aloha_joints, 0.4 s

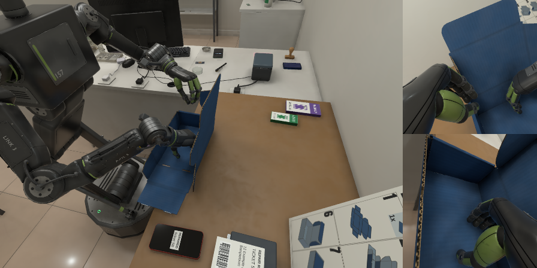R joints 39 26 -47 92 54 -66 -11, 500 -59 17, -2 2 -100, 59 81 0, 52, tips 14 14 124, 20 81 125, 4 80 124, -12 82 122, -27 85 109. L joints 27 34 -35 124 22 -62 48, 494 80 153, 30 -39 -87, -91 14 -38, 5, tips 15 -37 125, 21 -57 126, 4 -57 125, -13 -58 122, -28 -59 110. Torso joints 424. Base. Camera 708 -508 609, -20 67 -72, 97 24 -6
[0.463, 0.589, -0.611, 2.161, 0.384, -1.084, 0.835, 0.05, 0.015, -0.037, 0.125, 0.021, -0.057, 0.126, 0.004, -0.057, 0.125, -0.013, -0.058, 0.122, -0.028, -0.059, 0.110, 0.683, 0.449, -0.818, 1.599, 0.936, -1.149, -0.198, 0.54, 0.014, 0.014, 0.124, 0.020, 0.081, 0.125, 0.004, 0.080, 0.124, -0.012, 0.082, 0.122, -0.027, 0.085, 0.109, 0.424, 0.000, 0.000, 0.000]

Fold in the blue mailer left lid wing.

[0.528, 0.604, -0.689, 2.163, 0.501, -1.159, 0.741, 0.08, 0.015, -0.036, 0.125, 0.021, -0.057, 0.126, 0.004, -0.058, 0.126, -0.013, -0.059, 0.122, -0.028, -0.061, 0.110, 0.691, 0.453, -0.823, 1.637, 0.897, -1.208, -0.120, 0.55, 0.015, 0.013, 0.124, 0.021, 0.081, 0.125, 0.004, 0.081, 0.126, -0.013, 0.080, 0.122, -0.027, 0.083, 0.109, 0.424, 0.000, 0.000, 0.000]
